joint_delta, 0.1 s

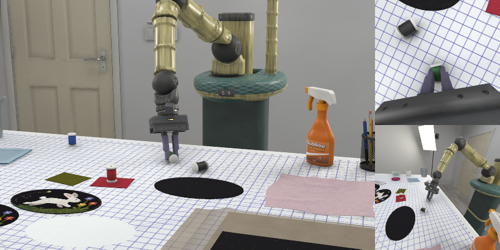R joints 20 56 19 100 -6 10 -44, 633 -17 18, 31 20 -93, 62 -78 4, 15. Torso joints 803. Camera 2084 533 470, -92 -32 -22, -32 95 -1

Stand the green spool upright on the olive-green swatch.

R500489500506498502499496
